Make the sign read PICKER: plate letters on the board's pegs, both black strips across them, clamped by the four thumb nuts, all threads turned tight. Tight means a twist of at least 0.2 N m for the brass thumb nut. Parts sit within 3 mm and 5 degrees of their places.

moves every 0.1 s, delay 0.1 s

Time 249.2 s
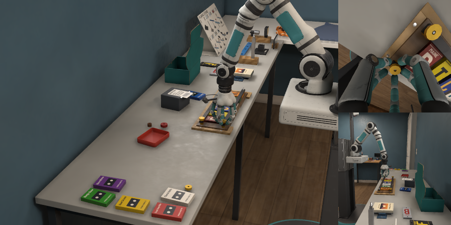C524 R568755786500600500539500592034t500475647i524492647m514520647r485521647l476492646e605600764

R501499500500449501500
R501499500500448501500
R501499500500448500500
R501499500500449500500
R501499500500449500500
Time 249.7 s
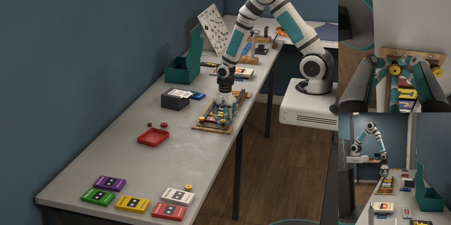C524 R568755786500600500446500584034t500475647i524492647m514520647r485521647l476492646e605600764

R501499500501448500500
R501499500501448500500
R501499500500449500500
R501499500500449500500
R501499500500449500500
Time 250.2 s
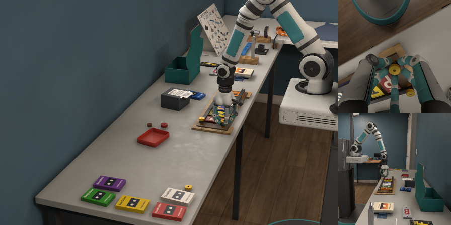C524 R568755786500600500400500502034t500475647i524492647m514520647r485521647l476492646e605600763

R501499500500448500500
R501499501500448500500
R501500501500449500500
R501500500500449500500
R501499500500448500500
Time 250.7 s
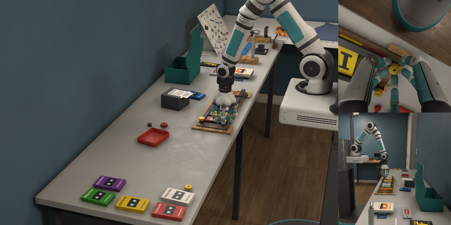C524 R568755786500600500442500419034t500475647i524492647m514520647r485521647l476492646e605600764

R501499500500448500500
R501499500501449501500
R501499500500449501500
R501499500500448500500
R501499500500453500500t500502500i498501500m499498500r502497500l501500501
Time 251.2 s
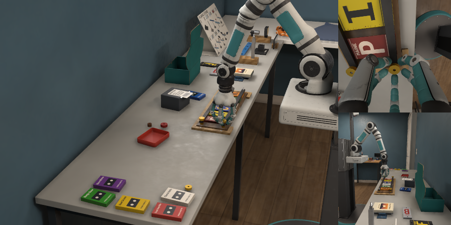C524 R568755786500600500535500406034t500475647i524492647m514520647r485521647l476492646e605600764

R501499500500472500500t500505500i495502500m497495500r504495500l504501501
R501499500500489500500
Rt500505500i495501500m497495500r504495500l506502500
R501499500500498500500t500501500i495501500m497495500r504495500l506502500
Ri495502500m499499500r504495500l506502500
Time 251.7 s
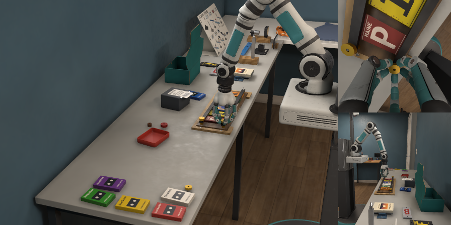C524 R568755786500600500567500426023t500480647i519494647m512516647r489516647l481493647e605600763

R501500500500504500500t500504498i496501498m497496497r503496497l505502497
R501500500500523500500t500509496i489503494m493490493r507491493l511504493
R501500500500542500500t500514493i483505489m489485489r510485488l517506488
R501500501500550500500t500514493i482507489m488484489r510484489l519506489
R501499500500551500500
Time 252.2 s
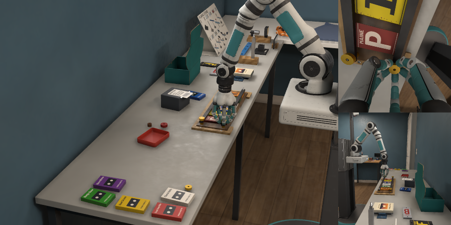C524 R568755786500600500531500405020t500481647i517494647m511515646r491514647l483494646e605600764

R501499500500552500500
R502499500500552500500
R502499500500552500500
R502499500500552500500
R502499500500552500500
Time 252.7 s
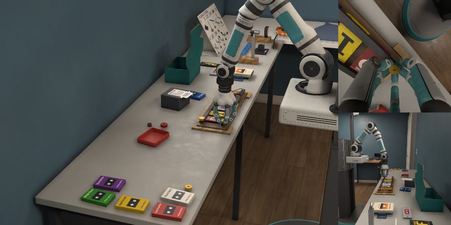C524 R568755786500600500438500421020t500481646i517494646m510515646r491514647l483494647e605600763

R502499500500552500500
R502499500500552500500
R502499500499551500500m490484489r509484489
R502499499499551500500
R502499499500552500500
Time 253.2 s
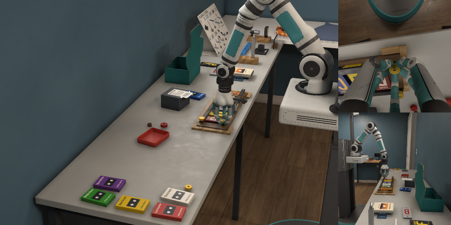C524 R568755787500600500400500507020t500481646i517495646m510515646r491514647l483494647e605600764

R502499499500552500500
R502499499500552500500
R502499499500552500500
R501499499500552500500m491483489r509483489
R501499499500552500500
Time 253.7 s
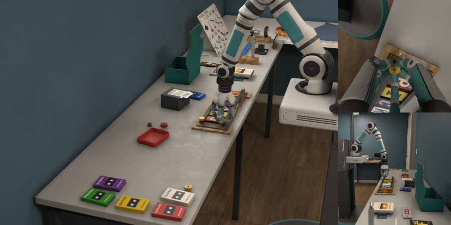C524 R568755787500600500451500587020t500481646i517495646m510515647r490514647l483494647e605600764

R501499499500552501500
R501499499500551501500
R501499499499551500500
R501499499499552500500
R501499499500552500500
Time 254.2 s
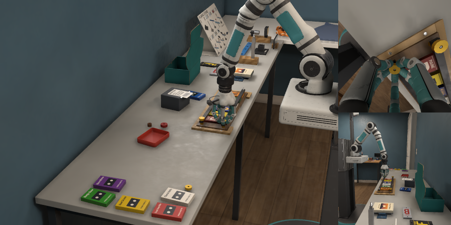C524 R568755787500600500544500590020t500481646i518495646m511515647r491514647l483494647e605600764

R500499499500552500500
R500499499500552500500
R500499500500552500500t500511494i484505491m492486491r508486491l515505491
R500499500500552500500t500505498i493502497m496494497r503494497l506502497
R501499500500551501500t500499500i501500500m500501500r499500500l500500501
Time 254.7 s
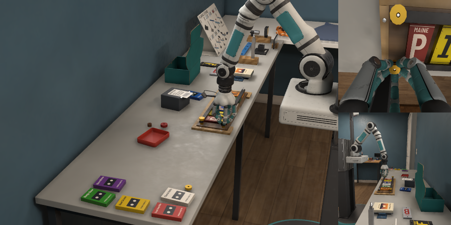C524 R568755786500600500599500513020t500481646i518495647m511515647r491514647l483494647e605600764

R501499500500536501500r499500500l499500500
R501499500500515500500m501500500r499500500
Rt500500499i500500499m500500499r499500499l500500499
R501500500500500500500t500498499i502500499m501501499r499501499l498499499
Rt500495499i505499499m503504499r496505499l495498499
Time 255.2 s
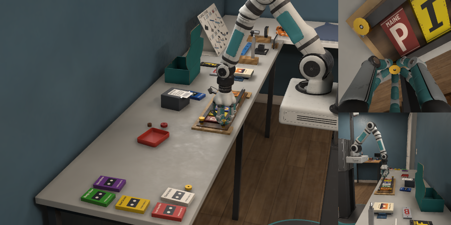C524 R568755786500600500596500471025t500479646i520494647m512517647r489516647l481494647e605600764

R501499500500497500500t500494500i505498500m503505500r496505500
R500499500500485500500t500497500i503499500m502503500
R500499501500471500500t500500501r498501501
R500499501500459500500r499500500
R501499500500452500500
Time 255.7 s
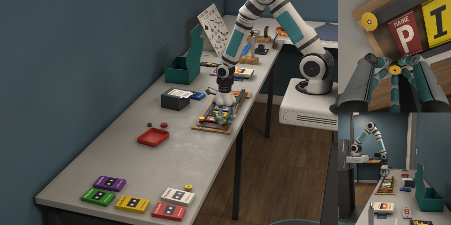C524 R568755786500600500600500501035t500475646i524493646m515520646r485521647l476492646e605600764

R501499500500449500500
R501499500500448500500
R501499500500449500500
R501500500500449500500
R501500500500448500500
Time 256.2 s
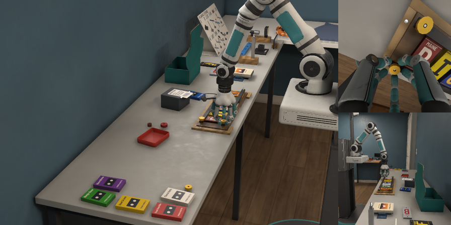C524 R568755786500600500556500583034t500475647i524493646m515520646r485520647l476492646e605600764

R501499500500448500500
R501499500500449500500
R501499501500449500500
R501499501500448500500
R501499500500448500500
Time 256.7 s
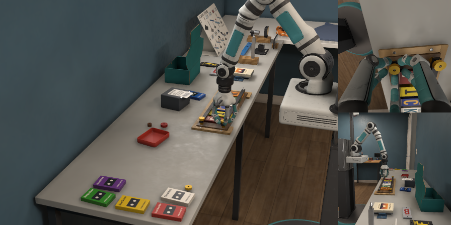C524 R568755787500600500463500593034t500475647i524493646m515520646r485520647l476492646e605600763

R501499500500449500500
R501499500500449500500
R501499500500449500500
R501499500500448500500
R501500500500448500500
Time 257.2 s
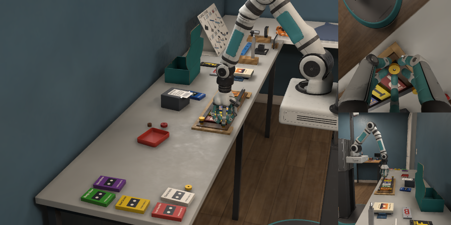C524 R568755786500600500402500522034t500475647i524493646m515520646r485520647l476492646e605600763

R501500500500449500500
R501499500500449500500
R501499500500449500500
R501499500500448500500
R501499501500448500500
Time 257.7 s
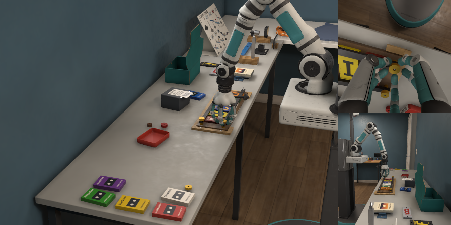C524 R568755786500600500427500431034t500475647i524493646m515520646r485520647l476492646e605600764

R501499501500449500500
R501499500501449500500
R501499500501448500500
R501499500500448500500
R501500500500449500500
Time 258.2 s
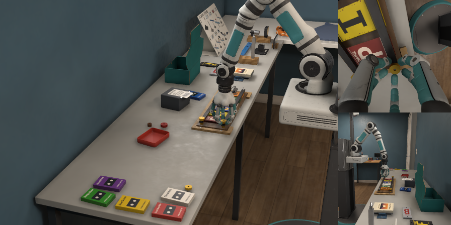C524 R568755786500600500517500401034t500475647i524493646m515520646r485520647l476492646e605600763

R501500500500454500500t500503500i499500500m499499500r501498500l501500500
R501499500500471500500t500506500i496501500m497497500r503496500l504501500
R501499500500489500500
R501499500500497500500t500506500i496501500m497497500r503496500l504501500
R501499500500498500500t500506500i496501500m498496500r503496500l504501500
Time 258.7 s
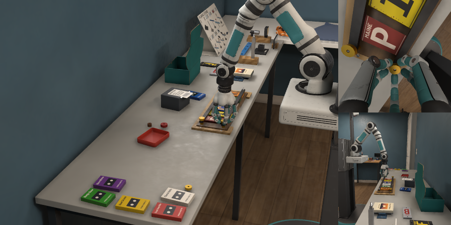C524 R568755786500600500566500425026t500480647i521493646m513518646r487517647l479493646e605600763

Rt500501499i496501500m498496500r503496500l504501500
R501500500500504500500i500499500m501500500r501500500l504502500
R501500500500523500500t500504498i498500499m499498499r502497498l501501499
R501500500500542501500t500510496i491503495m494493495r506492494l508503495
R501500500500550501500t500514494i485506492m489487492r509486491l514504492
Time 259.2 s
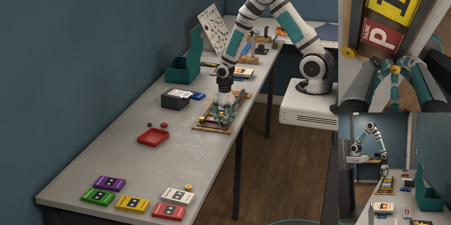C524 R568755786500600500540500408022t500482647i519493646m513516647r490515647l482495646e605600763

R501499500500551500500t500516492i482507489m487485489r511484489l517504490
R501499500499552500500i483506490r510484490
R501499499500552500500l516504491
R501499499500552500500
R501499499500552500500
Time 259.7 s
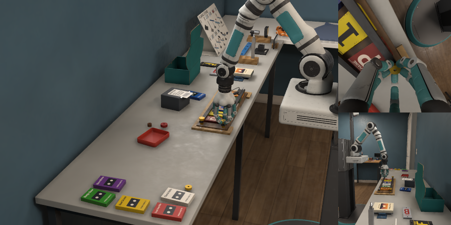C524 R568755787500600500455501411020t500483647i518495646m512515646r489514646l483494646e605600764

R500499499500552500500
R500499499500552501500
R500499500500552501500
R500499500500551500500
R500499500500551500500
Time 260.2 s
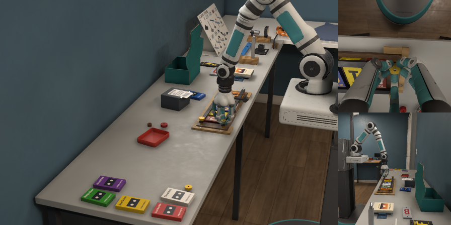C524 R568755787500600500401500488020t500483647i518495646m511515646r489514646l483494646e605600763

R500499500500552501500
R500499500500552501500
R500499500500552501500
R500499500500552501500
R500499500500552501500i484504491m488487490r512485489l515506491
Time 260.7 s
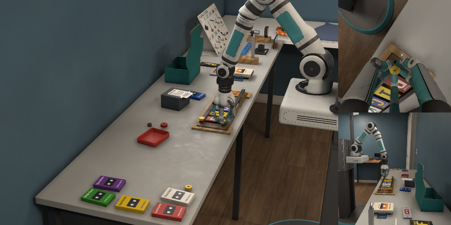C524 R568755786500600500435500576020t500483647i518495646m511515646r489514647l483494646e605600764

R500499500500552501500
R500499501500552500500
R500499501500551500500
R500499501500551501500
R500499501500552501500
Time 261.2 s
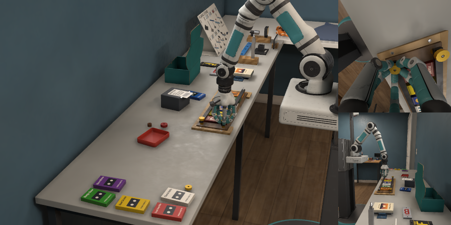C524 R568755786500600500535500594020t500483647i518495646m511515646r489515647l483494646e605600764

R500499501500552500500
R500499501500552500500
R501499501501552500500
R501499501501552500500t500512494i486503493m489489492r510487491l514504492
R501499501500552501500t500505498i494502497m495495497r504494497l506502497
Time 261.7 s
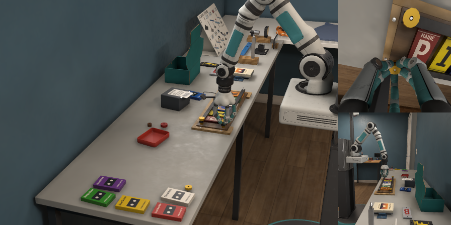C524 R568755786500600500595500532020t500483647i518495646m511515646r489515647l483494646e605600764

R501499501500551501500t500499500i501500500m500499500r499500500l499500500
R501499500500536500500m500501500
R501499500500515500500m500501500r500501500
Rt500500499i500500499m500501499l500500499
Rt500498499i502499499m501502499r499501499l498499499
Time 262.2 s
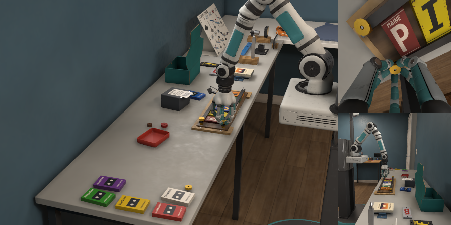C524 R568755786500600500596500471024t500481647i519494646m513517647r488517647l481494646e605600764

Rt500493499i506498500m503505499r497504499l494498500
R501499500500496500500t500492500m503505500r496505499l494498501
R501499500500484499500t500495500m502503501r498503500
R501500500500470499500t500499501i501499501m500500501l499500501
R501500500500458500500t500501500i499500500l501500500
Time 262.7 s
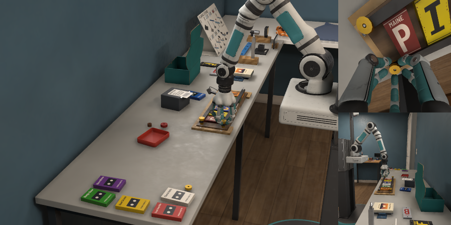C524 R568755786501600500599499487036t500474647i525492646m516522646r485521646l475492646e605600764

R501499500500451500500i499500500
R502499500500449500500l501500500
R501499500500449500500
R501499500500449500500
R501499500499448500500
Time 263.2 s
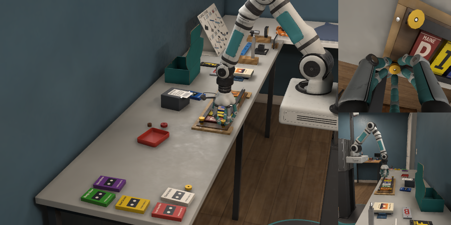C524 R568755786501600501570499571034t500475647i524492646m515521647r485520646l476492647e605600763

R501500500499448500500
R501500501500449500500
R501499501500449500500
R501499500500448500500
R501499500500448500500
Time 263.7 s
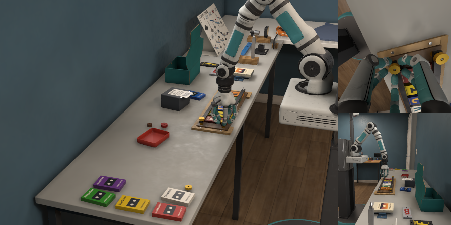C524 R568755786500600500480500598034t500475647i524492646m515521647r485520646l476492647e605600763

R501499500500449500500
R501499500499449500500
R501499500500448500500
R501499500500448500500
R501499500500449500500
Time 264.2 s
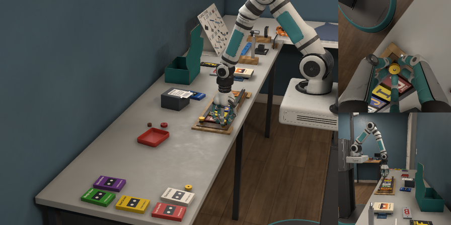C524 R568755786500600500407500538034t500475647i524492646m515521647r485520646l476492647e605600763

R501500500500449500500
R501500500500448500500
R501499500500448499500
R501499500500449500500
R501499500500449500500
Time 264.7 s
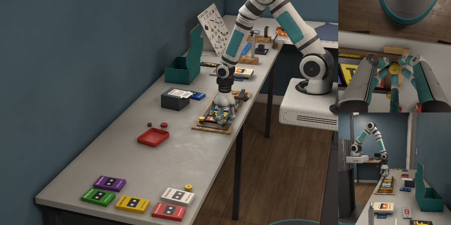C524 R568755786501600500417501445034t500475647i524492646m515521647r485520646l476492647e605600763

R501499501500448500500
R501499500500448500500
R501500500500449500500
R501500500500449500500
R501499500500448500500
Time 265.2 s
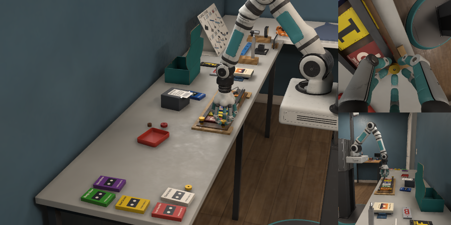C524 R568755786500600500509500400034t500475647i524492646m515521647r485520646l476492647e605600764

R501499500500448500500
R501499500500455500500t500503500i498501500m498498500r501498500l502501500
R501499500500474500500t500505500i496501500m497496500r503496500l505502500
R501499500500490500500t500505500m497496500
R501499500500497500500t500505500i496501500m497495500r503496500l505502500
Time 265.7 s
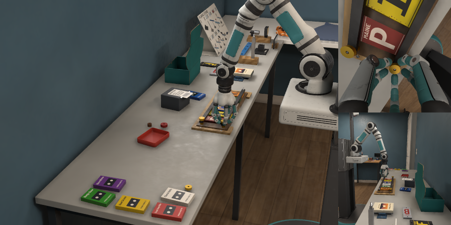C524 R568755786500600500566500425029t500478647i522493646m513518647r487518647l479493647e605600763

R501500501500499500500t500505500i496501500m497495500r503496500l505502500
R501500501500499500500t500500499i496502500m497495500r503496500l505501500
R501499500500505500500t500502499i499501500m498497499r501498499l503500499
R501500500500525500500t500507497i492503496m494492495r505493495l509502495
R501500500500543501500t500513494i486505491m490487490r509488491l516505490
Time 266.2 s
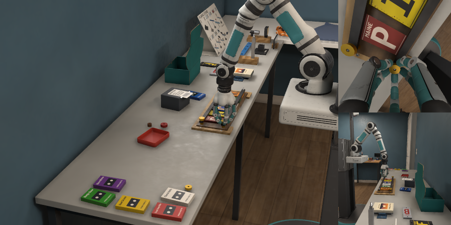C524 R568755786501600500561500421022t500480647i520493647m512515648r489515647l482495648e605600763

R501500500500551501500t500514492i482506489m488485488r511485489l519505488
R501499500500552500500r510486490
R501499500500552500500t500513493i484506491
R501499500500551500500
R501499500500551500500l518503490
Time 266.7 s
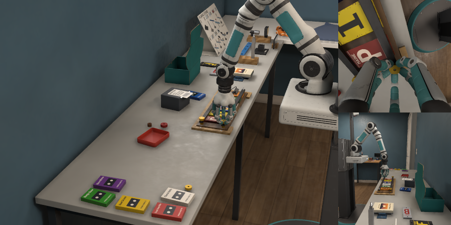C524 R568755786500600500471500404020t500482646i518494646m511514647r490514646l483496646e605600764

R501499500500552500500
R501499500500552500500
R501499500500552500500
R501499500500552501500
R501499500500552501500
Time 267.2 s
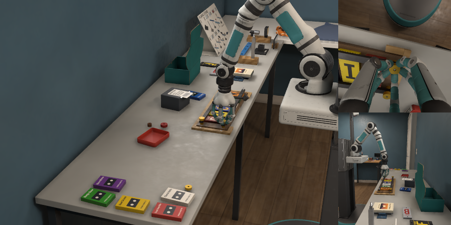C524 R568755787501600500404501470020t500482646i518494646m511514646r489514646l483495646e605600764

R501499500500552500500
R501499499500552500500
R501499499500552500500m487486489r510487491l518502489
R501499500500551500500
R501499500500551500500
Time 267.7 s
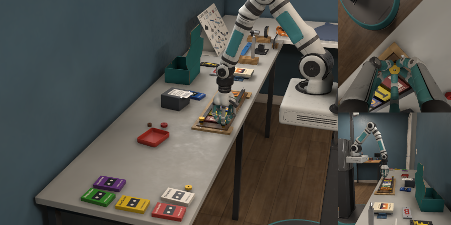C524 R568755787501600500422501563020t500482646i518494646m511514646r489514646l483495646e604601764

R501499500500552501500
R501499500501552501500
R501499500501552500500
R500499500500552500500
R500499500500552500500
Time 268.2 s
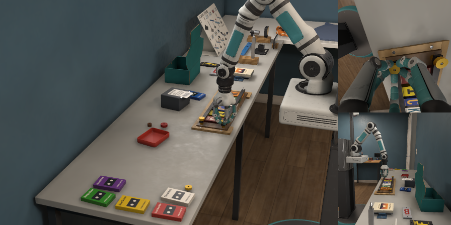C524 R568755786501600500509500600020t500482646i518494646m510515646r489514646l483495646e604601764

R501499500500552501500
R501499500500551501500
R501499500500551500500
R501499500500552500500i484504490r512488490
R501499500500552500500t500510495i487504493m490488492r509490493l515502492
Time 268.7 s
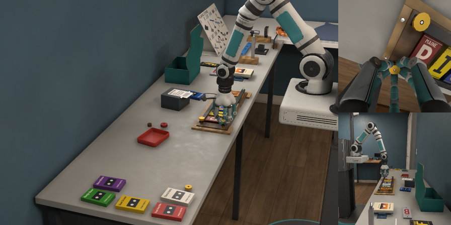C524 R568756786500600500592500540020t500482646i518494646m510515646r489514646l483495646e605601764

R501499500500552500500t500504498i495502497m496495497r504496497l506501497
R501499500501550500500t500499500i500501500m500501500r499500500l499500500
R501499500501534500500i501500500
R501499500500514500500t500499500m500501500r499500500l500499500
Ri501500500r499500500l500499500
